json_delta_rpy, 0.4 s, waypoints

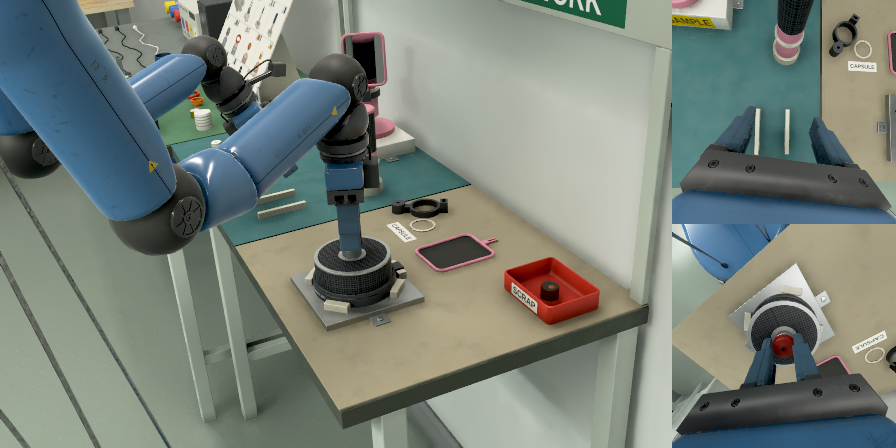R 466 17 93, 0 0 -100, 41 91 0, 27. L 474 337 95, 48 -7 -87, -14 -99 0, 76. Base. Camera 118 -891 616, 30 84 -46, 92 -38 -8

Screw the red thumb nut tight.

{"right": {"position": {"x": 0.2, "y": 0.2, "z": -0.4}, "rotation": {"roll": -0.1, "pitch": 0.1, "yaw": -50.8}, "grip": 0.00}, "left": {"position": {"x": 0.1, "y": 0.1, "z": -0.1}, "rotation": {"roll": 0.1, "pitch": 0.1, "yaw": 0.0}}, "base": {"forward": 0.0, "left": -0.2, "turn_left": 0.0}}
